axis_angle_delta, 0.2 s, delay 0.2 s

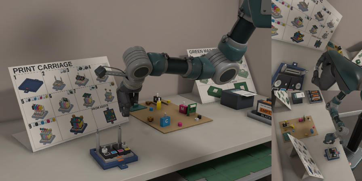R 469 -79 121, 1 -1 -100, 65 -76 1, 4, tips 17 32 107, 18 60 108, 6 44 68, -10 41 61, -22 40 55. Base. Camera 53 692 445, 42 -87 -26, -90 -44 1

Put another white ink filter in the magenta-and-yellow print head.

position: -1.6 5.8 -4.7; rotation: -0.03 0.01 1.00 5.6; gripper: 0.1; thumb: 0.1 0.1 -0.1; index: 0.0 -0.4 -0.2; middle: 0.0 0.0 0.0; ring: 0.0 0.0 0.0; little: 0.0 0.0 0.0
base: 0.0 0.0 0.0
